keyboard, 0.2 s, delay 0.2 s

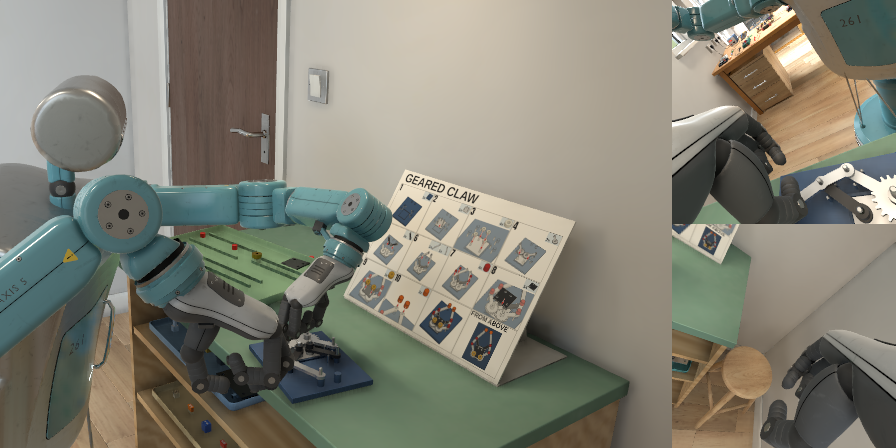R -80 367 583, 0 100 0, 99 0 14, 8, tips 18 30 107, 18 63 108, 6 43 74. L -36 493 959, -11 99 7, 61 1 79, 8, tips 18 -30 106, 18 -63 108, 7 -44 74. Base. Camera 574, 1 30 95, 100 -5 0

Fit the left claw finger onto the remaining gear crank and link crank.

L> r18
